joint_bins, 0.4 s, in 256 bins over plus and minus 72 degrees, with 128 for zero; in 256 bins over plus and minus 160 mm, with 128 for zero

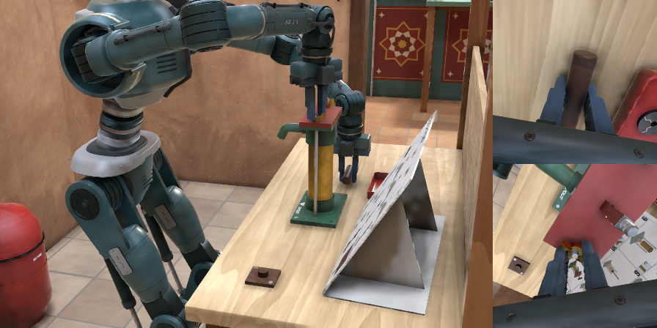R joints 108 21 -104 86 107 -84 106, 490 -63 269, 1 0 -100, 68 73 1, 18. L joints 73 29 -98 71 80 -70 -46, 534 179 18, 0 0 -100, 100 0 0, 22. Torso joints 420. Base. Camera 744 -1389 681, -28 89 -37, 96 29 -3

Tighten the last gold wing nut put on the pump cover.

128 128 133 126 128 123 76 51 128 128 128 128 128 128 128 24 128 128 128 128
